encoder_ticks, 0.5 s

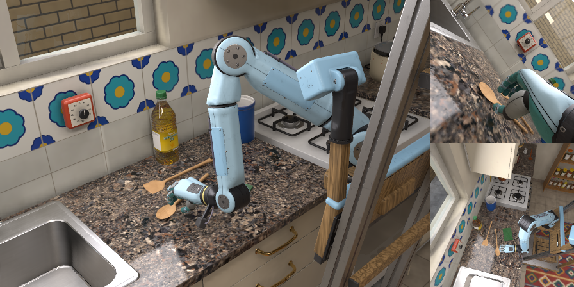R joints -40 50 22 134 47 -86 -27, 604 301 48, 60 -7 -80, 76 36 54, 26, tips 15 26 124, 21 67 125, 4 67 125, -13 68 121, -27 69 109. Torso joints 727. Camera -434 1013 915, 68 -57 -47, -66 -75 -4
1593,2622,2297,3573,2582,1070,1743,26,15,26,124,21,67,125,4,67,125,-13,68,121,-27,69,109,727

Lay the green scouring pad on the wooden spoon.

1567,2592,2262,3575,2589,1108,1751,26,15,26,124,21,68,125,4,68,125,-13,68,121,-27,70,109,763
